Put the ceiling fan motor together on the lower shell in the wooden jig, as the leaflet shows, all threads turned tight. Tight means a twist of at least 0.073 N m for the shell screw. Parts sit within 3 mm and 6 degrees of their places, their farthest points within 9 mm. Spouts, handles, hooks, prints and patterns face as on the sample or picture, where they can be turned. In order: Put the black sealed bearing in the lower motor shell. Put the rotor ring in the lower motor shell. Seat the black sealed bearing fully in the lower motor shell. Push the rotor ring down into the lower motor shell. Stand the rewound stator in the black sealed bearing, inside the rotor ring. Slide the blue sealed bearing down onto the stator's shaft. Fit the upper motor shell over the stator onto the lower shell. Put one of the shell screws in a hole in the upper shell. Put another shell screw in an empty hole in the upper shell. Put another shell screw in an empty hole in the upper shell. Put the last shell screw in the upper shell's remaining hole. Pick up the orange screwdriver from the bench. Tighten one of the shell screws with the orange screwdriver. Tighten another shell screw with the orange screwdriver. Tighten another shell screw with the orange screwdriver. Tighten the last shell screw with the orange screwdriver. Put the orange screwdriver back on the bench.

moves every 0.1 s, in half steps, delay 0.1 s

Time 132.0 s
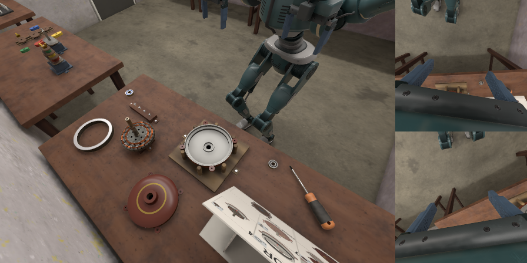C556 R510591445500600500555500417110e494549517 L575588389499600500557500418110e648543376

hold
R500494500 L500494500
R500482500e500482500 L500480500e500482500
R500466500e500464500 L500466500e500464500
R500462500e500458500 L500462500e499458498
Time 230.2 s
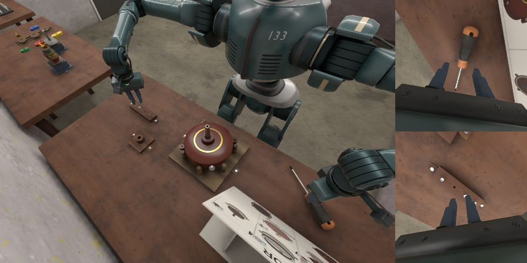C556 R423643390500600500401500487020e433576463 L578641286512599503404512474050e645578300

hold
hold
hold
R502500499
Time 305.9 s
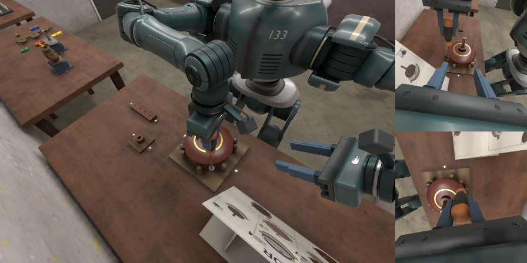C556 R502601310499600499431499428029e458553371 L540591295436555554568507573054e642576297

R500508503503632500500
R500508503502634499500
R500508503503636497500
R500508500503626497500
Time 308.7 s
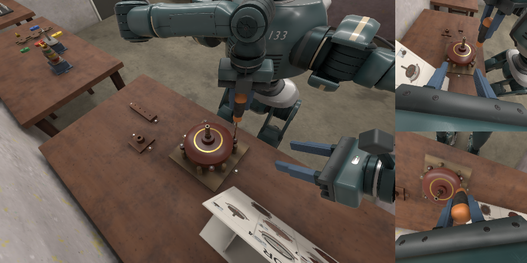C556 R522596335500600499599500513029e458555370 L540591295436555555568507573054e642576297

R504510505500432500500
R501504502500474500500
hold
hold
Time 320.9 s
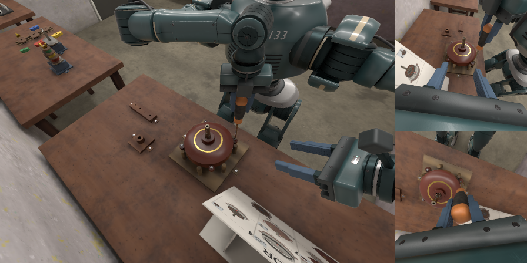C556 R522600335500600499593499464029e457553371 L540591295436555554568507573054e642576297

R496510501500626503500e506464513
R496508501500626503500e510466512
R496508501500626503500e513464513
R496506501501626504500e516460513
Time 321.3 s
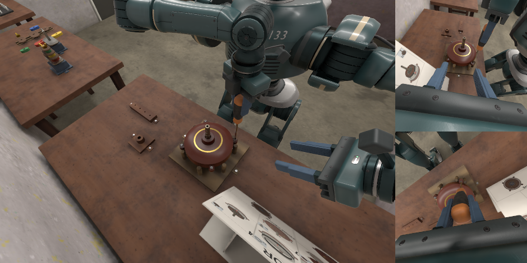C556 R522600336500600499532499405029e458546374 L540592295436555555568507573054e642577297

R496506501503628503500
R497506503503626503500
R497506503503624503500
R497506503503624503500e527454517
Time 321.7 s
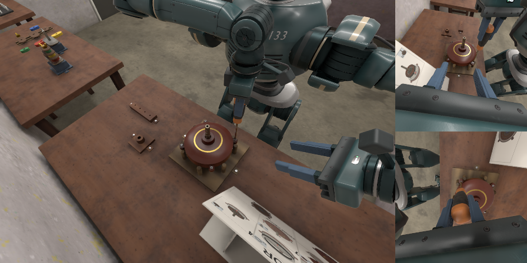C556 R523600336501600500446500416029e461538378 L540591295436555555568507573054e642576297

R498506501503624503500
R500506503503626503500
R500506503503628503500
R498506501503626500500
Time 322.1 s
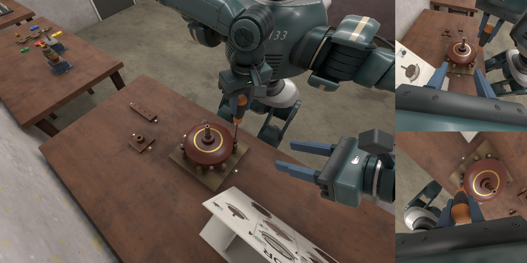C556 R523600336501600500401501488029e466529382 L540591295436555555568507573054e642576297

R498506501503626500500e539456522
R500506500503624500500
R500504500501626502500
R500504500501614502500
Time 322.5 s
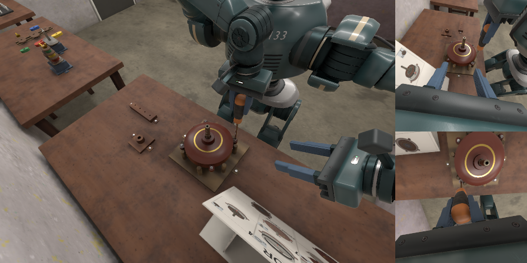C556 R523600336501600501436500577029e474521387 L540591295436555555568507573054e642576297

R500496500500554500500
R500488500500482500500
R500486500500424500500
R498494501501392502500
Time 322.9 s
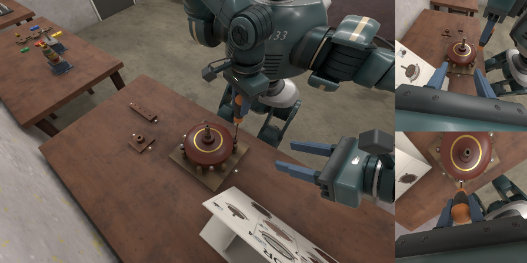C556 R523599336501600501444500583029e474520387 L540591295436555555568507573054e642576297

R498500501501378502500
R500502503500376500500e468538477
R501500502502376499500
R501500502500376500500
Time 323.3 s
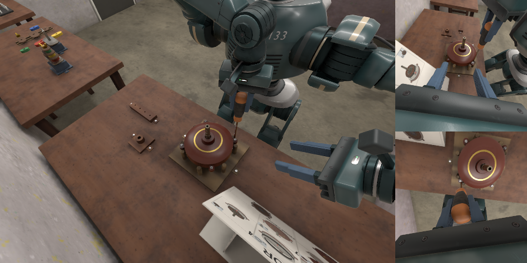C556 R523598336500600501401500511029e466529382 L540591295436555555568507573054e642576297

R499500498500376500500
R497500500500376500500
R498500501501376502500e482538481
R500500500501376502500
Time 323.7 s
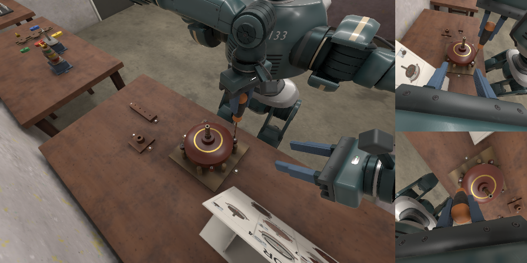C556 R522598336499600501430500429029e461538378 L540591295436555554568507573054e642576297

R500500500501374502500
R500502500502376499500e487536484
R500502500502376499500
R502500499500376500500
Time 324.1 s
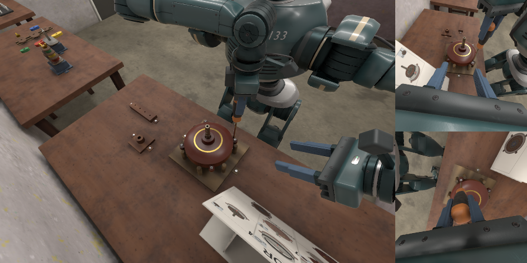C556 R522598336499600500511500401029e459546374 L540591295436555555568507573054e642576297

R502500499500374500500
R502500499500374500500
R502500499500374500500
R503500500500374500500e498528488
